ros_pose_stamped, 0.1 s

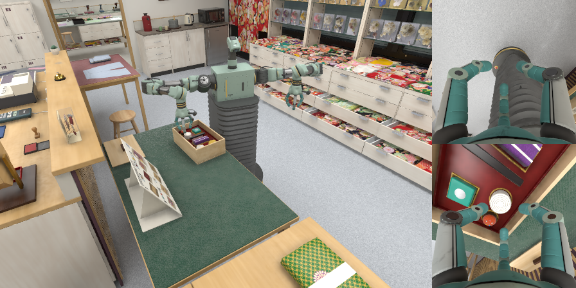R 276 -405 133, 5 1 -100, 36 -93 1, 59, tips 0 -40 147, 33 19 147, -30 17 146. L 330 330 200, 0 1 -100, 89 -46 0, 50, tips 0 33 146, 28 -17 147, -29 -16 146. Base. Camera 1774 -549 972, -82 19 -55, 25 97 -4
right_pose: {position: {x: 0.2759, y: -0.4050, z: 0.1327}, orientation: {x: -0.983, y: -0.182, z: -0.028, w: 0.001}}
right_gripper: {position: 0.0586}
right_thumb: {thumb_x: 0.0000, thumb_y: -0.0399, thumb_z: 0.1469}
right_index: {index_x: 0.0326, index_y: 0.0189, index_z: 0.1469}
right_middle: {middle_x: -0.0296, middle_y: 0.0174, middle_z: 0.1461}
left_pose: {position: {x: 0.3299, y: 0.3303, z: 0.2001}, orientation: {x: -0.855, y: -0.519, z: -0.002, w: 0.003}}
left_gripper: {position: 0.0500}
left_thumb: {thumb_x: 0.0000, thumb_y: 0.0332, thumb_z: 0.1465}
left_index: {index_x: 0.0284, index_y: -0.0166, index_z: 0.1466}
left_middle: {middle_x: -0.0285, middle_y: -0.0164, middle_z: 0.1463}
base: {forward: 0.0000, left: 0.0000, turn_left: 0.000}

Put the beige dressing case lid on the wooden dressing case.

right_pose: {position: {x: 0.2707, y: -0.4289, z: 0.1427}, orientation: {x: -0.996, y: -0.087, z: -0.027, w: -0.002}}
right_gripper: {position: 0.0584}
right_index: {index_x: 0.0326, index_y: 0.0189, index_z: 0.1465}
right_middle: {middle_x: -0.0303, middle_y: 0.0179, middle_z: 0.1463}
left_pose: {position: {x: 0.3299, y: 0.3302, z: 0.2002}, orientation: {x: -0.855, y: -0.519, z: -0.003, w: 0.003}}
left_gripper: {position: 0.0501}
left_thumb: {thumb_x: 0.0000, thumb_y: 0.0339, thumb_z: 0.1464}
left_index: {index_x: 0.0283, index_y: -0.0167, index_z: 0.1466}
left_middle: {middle_x: -0.0294, middle_y: -0.0168, middle_z: 0.1466}
base: {forward: 0.0001, left: 0.0000, turn_left: 0.000}
